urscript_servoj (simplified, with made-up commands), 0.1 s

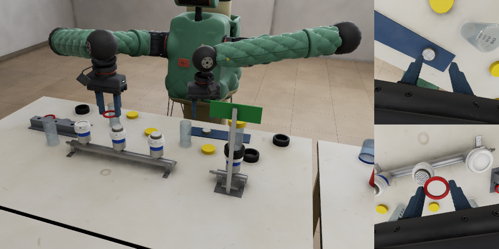R joints 103 22 -86 77 -80 101 -124, 888 -26 166, 0 0 -100, 0 -100 0, 46. L joints 122 50 -112 119 108 -83 84, 659 210 86, 0 -1 -100, 35 -94 1, 50. Torso joints 417. Base. Camera 1670 496 612, -83 -28 -48, -33 95 1
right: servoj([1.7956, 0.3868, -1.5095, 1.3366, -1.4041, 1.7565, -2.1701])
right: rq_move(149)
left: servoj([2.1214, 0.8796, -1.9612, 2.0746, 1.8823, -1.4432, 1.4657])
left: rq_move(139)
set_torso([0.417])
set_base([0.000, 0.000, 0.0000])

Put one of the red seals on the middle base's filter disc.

right: servoj([1.7986, 0.3318, -1.5089, 1.2724, -1.4108, 1.7538, -2.1799])
right: rq_move(177)
left: servoj([2.1069, 0.9123, -1.9789, 2.1171, 1.8520, -1.4290, 1.4769])
set_base([0.000, 0.000, 0.0001])
